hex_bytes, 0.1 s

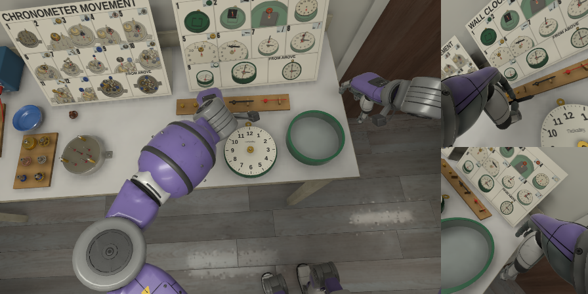R 305 674 344, 0 100 0, -36 0 93, 56, tips 15 -2 125, 15 95 125, 6 44 74, -10 40 66. L -60 672 326, 0 100 1, 25 0 -97, 2, tips 18 -34 107, 18 -57 108, 6 -44 63, -10 -42 56. Base. Camera 777, -7 94 32, 100 8 0

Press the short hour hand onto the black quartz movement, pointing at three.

8008008008008008006B680080080080080080080080080080080080089E8FD82E800800800FFF800800800800800800800800800800800800800800800
